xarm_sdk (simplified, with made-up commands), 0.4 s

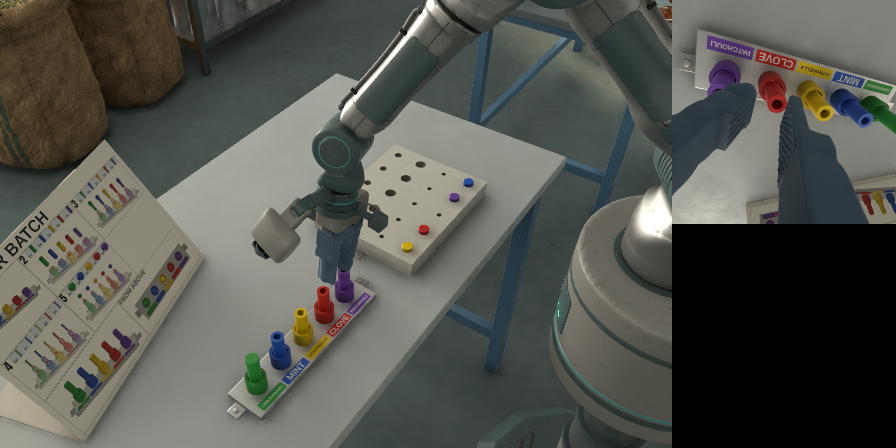R 544 196 131, 6 18 -98, 25 95 19, 25. Base. Camera 220 849 929, 31 -66 -68, -92 -39 -4
arm.set_servo_cartesian([543.9, 196.0, 130.5, 168.9, 0.4, 165.3])
arm.set_gripper_position(236)
base.move(0.0, 0.0, 0.0)

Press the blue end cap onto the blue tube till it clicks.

arm.set_servo_cartesian([512.1, 97.8, 128.2, 169.4, 0.3, 165.3])
base.move(0.2, 0.1, 0.0)
